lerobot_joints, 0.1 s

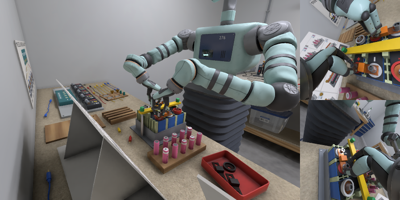R joints 58 29 -51 78 133 -110 -46, 423 -52 125, 0 0 -100, -70 72 1, 7, tips 13 25 105, 13 54 105, 6 36 62. L joints 44 32 -43 102 70 -84 38, 476 52 123, -1 1 -100, -71 71 1, 5, tips 12 -27 105, 13 -53 105, 6 -36 61. Torso joints 353. Base. Camera 831 476 378, -55 -76 -34, -81 58 2
{"right_j1.pos": 58.1, "right_j2.pos": 29.3, "right_j3.pos": -51.0, "right_j4.pos": 78.4, "right_j5.pos": 133.3, "right_j6.pos": -109.9, "right_j7.pos": -46.2, "right_grip.pos": 9, "right_thumb_x.pos": 12.7, "right_thumb_y.pos": 25.4, "right_thumb_z.pos": 104.6, "right_index_x.pos": 13.2, "right_index_y.pos": 54.4, "right_index_z.pos": 105.3, "right_middle_x.pos": 5.6, "right_middle_y.pos": 36.4, "right_middle_z.pos": 62.2, "left_j1.pos": 44.1, "left_j2.pos": 32.2, "left_j3.pos": -42.9, "left_j4.pos": 102.2, "left_j5.pos": 69.7, "left_j6.pos": -83.7, "left_j7.pos": 37.9, "left_grip.pos": 7, "left_thumb_x.pos": 12.2, "left_thumb_y.pos": -26.8, "left_thumb_z.pos": 104.5, "left_index_x.pos": 13.0, "left_index_y.pos": -53.5, "left_index_z.pos": 105.2, "left_middle_x.pos": 5.6, "left_middle_y.pos": -36.0, "left_middle_z.pos": 60.7, "t1.pos": 353.0, "forward.pos": 0.0, "left.pos": 0.0, "turn_left.pos": 0.0}

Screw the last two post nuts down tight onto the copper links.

{"right_j1.pos": 62.6, "right_j2.pos": 25.9, "right_j3.pos": -54.4, "right_j4.pos": 71.8, "right_j5.pos": 140.9, "right_j6.pos": -120.8, "right_j7.pos": -54.3, "right_grip.pos": 1, "right_thumb_x.pos": 12.7, "right_thumb_y.pos": 30.4, "right_thumb_z.pos": 104.6, "right_index_x.pos": 13.2, "right_index_y.pos": 50.3, "right_index_z.pos": 105.3, "right_middle_x.pos": 5.5, "right_middle_y.pos": 36.5, "right_middle_z.pos": 62.7, "left_j1.pos": 43.1, "left_j2.pos": 29.8, "left_j3.pos": -43.7, "left_j4.pos": 105.3, "left_j5.pos": 60.2, "left_j6.pos": -91.4, "left_j7.pos": 58.9, "left_grip.pos": 1, "left_thumb_x.pos": 12.2, "left_thumb_y.pos": -28.8, "left_thumb_z.pos": 104.5, "left_index_x.pos": 13.0, "left_index_y.pos": -49.5, "left_index_z.pos": 105.2, "left_middle_x.pos": 5.6, "left_middle_y.pos": -36.1, "left_middle_z.pos": 62.1, "t1.pos": 352.8, "forward.pos": 0.0, "left.pos": 0.1, "turn_left.pos": 0.0}
